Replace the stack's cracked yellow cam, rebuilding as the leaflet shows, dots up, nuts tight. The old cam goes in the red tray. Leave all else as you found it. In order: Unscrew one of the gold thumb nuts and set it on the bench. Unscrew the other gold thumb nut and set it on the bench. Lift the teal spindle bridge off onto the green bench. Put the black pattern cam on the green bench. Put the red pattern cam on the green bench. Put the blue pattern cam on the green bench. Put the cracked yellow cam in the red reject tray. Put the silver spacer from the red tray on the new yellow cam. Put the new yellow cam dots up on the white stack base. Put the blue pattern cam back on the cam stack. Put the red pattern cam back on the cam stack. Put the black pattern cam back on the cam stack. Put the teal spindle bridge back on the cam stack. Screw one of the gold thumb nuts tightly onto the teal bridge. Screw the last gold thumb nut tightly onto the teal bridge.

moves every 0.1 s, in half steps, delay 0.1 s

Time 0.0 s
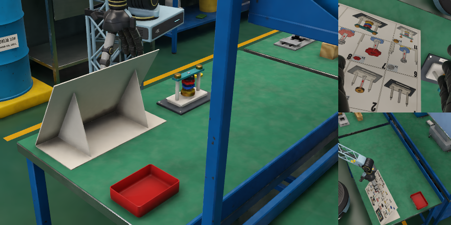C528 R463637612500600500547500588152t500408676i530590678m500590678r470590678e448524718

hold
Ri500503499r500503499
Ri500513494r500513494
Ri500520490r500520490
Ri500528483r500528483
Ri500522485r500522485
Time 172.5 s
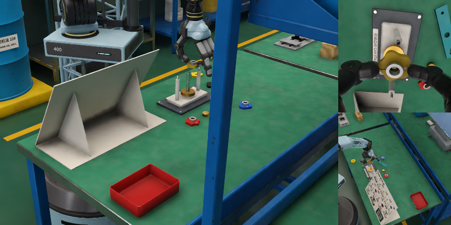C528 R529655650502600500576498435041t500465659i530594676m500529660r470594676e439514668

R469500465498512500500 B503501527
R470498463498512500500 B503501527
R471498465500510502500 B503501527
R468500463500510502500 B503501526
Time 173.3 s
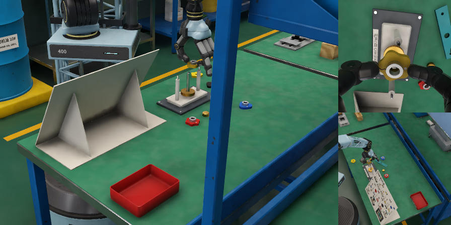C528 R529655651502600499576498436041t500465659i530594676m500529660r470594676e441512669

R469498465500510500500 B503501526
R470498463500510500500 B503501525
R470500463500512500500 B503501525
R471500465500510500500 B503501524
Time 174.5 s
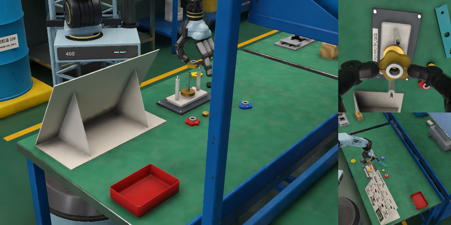C528 R529655650502600499576498435041t500465659i530594676m500529660r470594676e444510671

R475498473500508500500 B502501520
R477500475500508500500 B502501519
R477500473500508500500 B502501519
R477500473500508500500 B502501518
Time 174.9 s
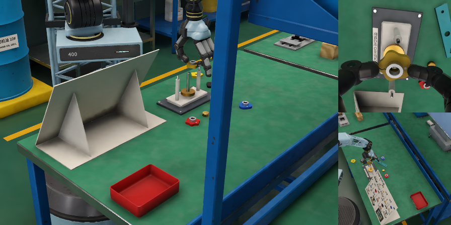C528 R528655650502600499576498435041t500465659i530594676m500529660r470594676e444509672

R479500473500508500500 B501501517
R479500473500508500500e486498495 B501501516
R479498477500506500500e486498495 B501501516
R483498479498506500500e488498497 B502501515
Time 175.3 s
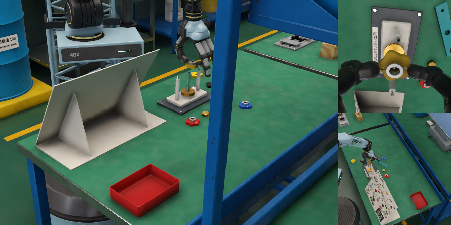C528 R528655649502600500576498434041t500465659i530594676m500529660r470594676e444509673

R483500479498506500500e490498500 B501501514
R483500481500506500500e492498500 B501501513
R481500481500506502500 B501501512
R483498483500504500500 B501501511
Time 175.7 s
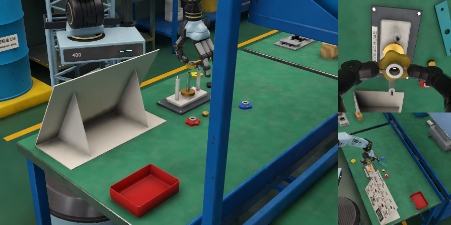C528 R528655649502600499575498434041t500465659i530594676m500529660r470594676e444508673

R485500483500504500500 B501501510
R485498485500504500500 B500501510
R489500486500504500500 B500501509
R489500486500504500500 B500501508
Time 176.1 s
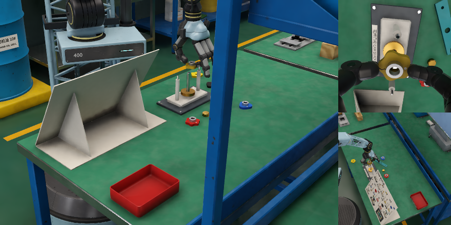C528 R527655648502600499575498434041t500465659i530594676m500529660r470594676e445508673

R490500488500504500500 B501501507
R492500488 B500501505
R492500490500504500500 B500501504
R492498490 B500501504
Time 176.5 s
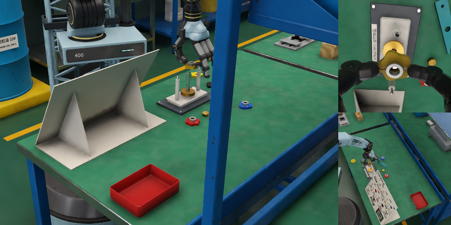C528 R527655647502600499575498434041t500465659i530594676m500529660r470594676e445508673

hold
R496500494
R496500494500502500500
hold
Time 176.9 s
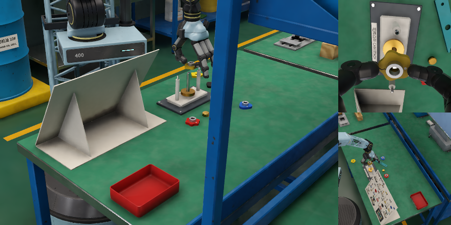C528 R526655646502600499574498433041t500465659i530594676m500529660r470594676e444507673

R498500498
hold
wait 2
R496494456500506500500 B500500500
R492490412500514500500
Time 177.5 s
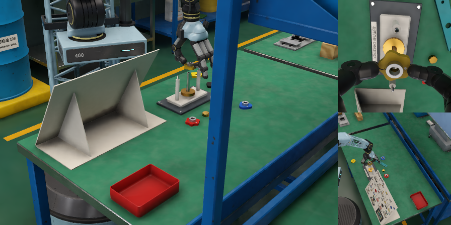C528 R526655646502600499574498432041t500465659i530594676m500529660r470594676e444507673

R487490386502520500500
R487494388500522502500
R487498390500524502500
R487504388500528500500
